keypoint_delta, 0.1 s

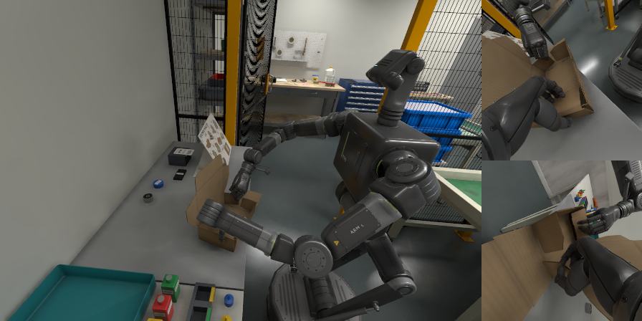R 5 674 812, -47 88 1, -3 0 -100, 0, tips 18 36 106, 19 50 108, 7 45 63, -10 43 56, -22 42 51. L -28 660 584, 0 100 0, -21 0 -98, 49, tips 15 -16 125, 21 -76 126, 4 -85 126, -12 -77 122, -28 -76 109. Base. Camera 1523, 3 49 87, 100 -5 0

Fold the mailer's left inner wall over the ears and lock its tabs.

R500501500500501505499501496t503516490i503488492m500499501r500500500l501499501 L492506501499500510502500491t500495499i500503499m500503499r500502500l501500500 B500500500
